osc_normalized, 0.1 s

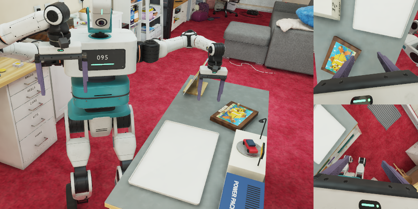R 409 -162 347, 0 0 -100, 0 -100 0, 128. L 192 525 136, 0 0 -100, -28 -96 0, 90. Base. Camera 1351 -136 825, -82 28 -50, 28 96 7

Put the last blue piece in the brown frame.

done
